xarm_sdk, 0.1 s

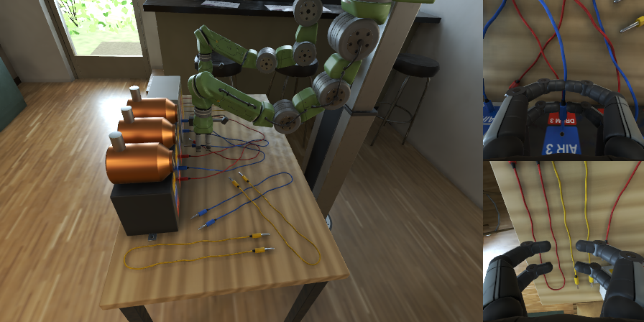R 500 -306 97, -1 0 -100, 8 100 0, 33, tips 18 -24 131, 18 25 130, -18 24 131, -18 -25 131. L 527 162 74, 4 0 -100, -2 100 0, 0, tips 18 8 129, 18 -4 130, -18 -11 129, -18 11 129. Base. Camera 515 921 672, -14 -74 -66, -99 13 6
right.set_servo_cartesian([500.0, -306.1, 97.5, 179.9, -0.8, 175.3])
right.set_gripper_position(224)
right.move_thumb(18.5, -24.4, 130.6)
right.move_index(18.4, 24.9, 130.5)
right.move_middle(-18.4, 24.3, 130.8)
right.move_ring(-18.4, -24.9, 130.7)
left.set_servo_cartesian([526.6, 161.9, 73.9, 179.9, 2.1, -179.0])
left.set_gripper_position(0)
left.move_thumb(18.3, 7.6, 129.4)
left.move_index(18.4, -4.2, 129.7)
left.move_middle(-18.4, -11.2, 128.8)
left.move_ring(-18.4, 11.2, 128.8)
base.move(0.0, 0.0, 0.0)

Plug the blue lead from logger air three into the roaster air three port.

right.set_servo_cartesian([500.1, -306.2, 97.4, 179.9, -0.8, 175.3])
right.move_index(18.4, 25.2, 130.4)
right.move_middle(-18.4, 24.6, 130.8)
right.move_ring(-18.4, -25.6, 130.8)
left.set_servo_cartesian([529.9, 162.2, 74.1, 179.9, 2.1, -179.0])
left.move_thumb(18.3, -12.3, 113.2)
left.move_index(18.4, 25.7, 102.4)
left.move_middle(-18.4, 17.7, 105.4)
left.move_ring(-18.4, -18.1, 104.8)
